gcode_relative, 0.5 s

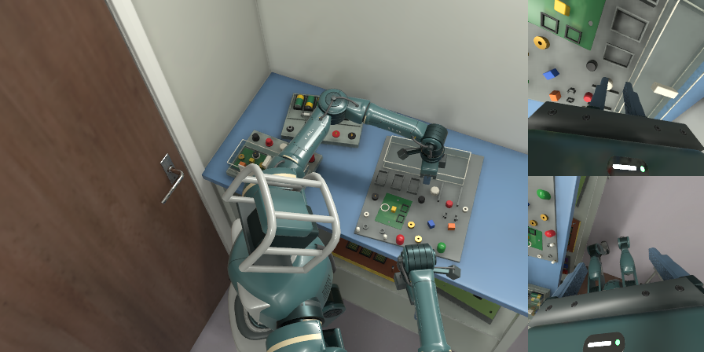R 334 -113 1103, 0 0 -100, 0 -100 0, 110. L 521 304 926, 0 0 -100, 40 92 0, 28. Base. Camera 93 -585 2477, -4 55 -84, 98 -15 -15

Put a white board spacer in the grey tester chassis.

T2 G91 G1 X70.7 Y-86.4 Z-9.6
